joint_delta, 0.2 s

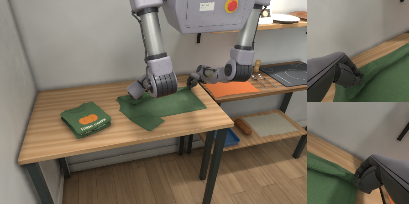R joints -18 -9 88 26 -17 -25, 392 -161 33, 31 21 -93, 95 0 32, 0, tips 17 45 121, 22 59 125, 5 58 126, -11 53 122, -29 54 109. L joints -30 -7 99 28 -16 -24, 323 184 50, 32 -21 -92, -95 -6 -32, 0, tips 13 -41 125, 21 -52 126, 5 -51 126, -11 -47 122, -28 -48 110. Torso joints 654. Base. Camera -794 405 756, 81 -22 -55, -26 -97 1

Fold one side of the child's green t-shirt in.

R496503496533515468500t502520490i499483493m500490496r500500500l500501500 L500505480550531460500t506465483i498521491m500511495r500500500l500500500 B500500500
